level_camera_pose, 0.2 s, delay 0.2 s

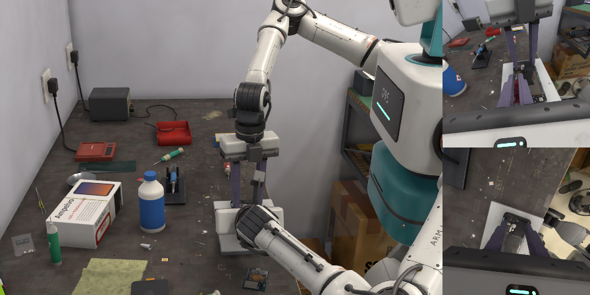R 70 614 1076, 0 100 1, 96 0 28, 46. L 48 600 988, -8 44 89, 100 0 9, 11. Base. Camera 646, 0 41 91, 100 -1 0
R517654519500600501596500528046 L512650497492544589600500509011 B500500500

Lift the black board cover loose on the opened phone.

R518653519502600500596498528046 L515640477493561579600500509000
